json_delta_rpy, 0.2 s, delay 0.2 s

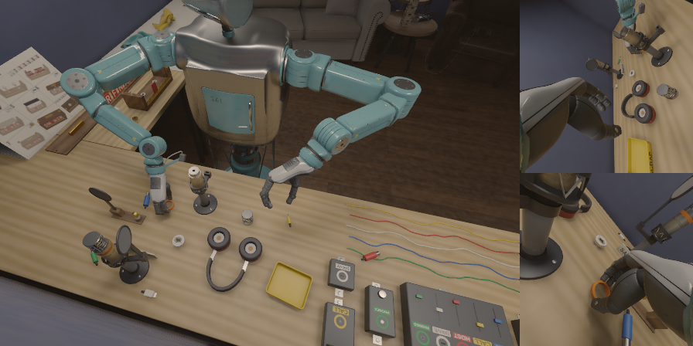R 489 -135 27, 0 0 -100, 97 24 0, 37, tips 15 18 124, 21 70 125, 4 70 125. L 487 268 231, 39 2 -92, -44 88 -17, 42, tips 15 -18 125, 21 -75 126, 4 -76 125. Base. Camera 834 302 823, -58 -15 -80, -26 97 0

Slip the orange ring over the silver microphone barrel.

{"right": {"position": {"x": 0.1, "y": -0.1, "z": 1.1}, "grip": 0.23}}
